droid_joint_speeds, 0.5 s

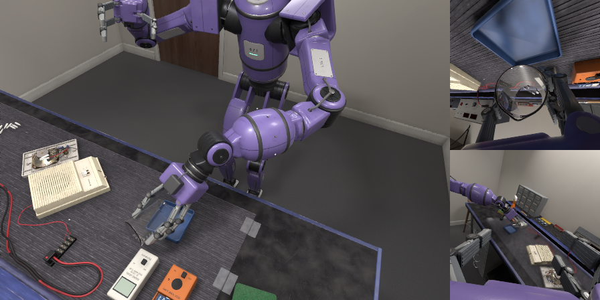R joints 21 62 48 136 -87 64 -8, 487 -258 340, 76 59 -26, 64 -75 16, 128. L joints 93 48 -61 69 -116 39 -145, 863 52 72, 67 -37 -64, 30 93 -23, 67. Torso joints 438. Camera 1107 347 681, -65 -28 -70, -44 90 5

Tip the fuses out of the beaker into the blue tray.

[0.00, 0.00, 0.00, 0.00, 0.00, 0.00, 0.00, 0.00, -0.16, 0.08, -0.01, 0.20, -0.39, -0.36, -0.09, 0.58, 0.000]
